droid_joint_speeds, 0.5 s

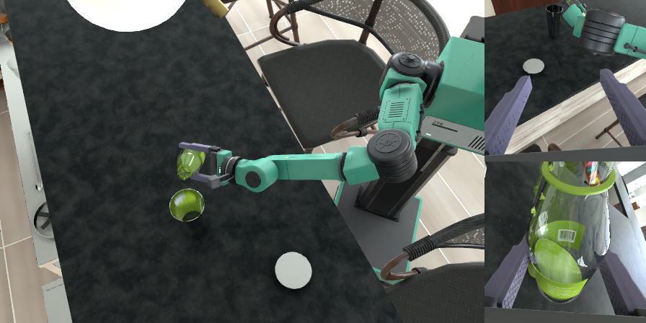R joints 100 -9 120 98 124 -11 -87, 408 -657 1138, -4 -94 -35, -65 -24 72, 65. L joints 65 43 -20 107 -68 85 -9, 371 34 1383, 14 -89 -43, -96 -23 17, 80. Torso joints 873. Camera 821 -312 2070, -44 -19 -88, -37 93 -2

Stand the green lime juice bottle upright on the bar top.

[-0.34, 0.28, -0.36, -0.26, 0.43, 0.81, 0.21, 0.31, 0.00, 0.00, 0.00, 0.00, 0.00, 0.00, 0.00, 0.00, -0.001]
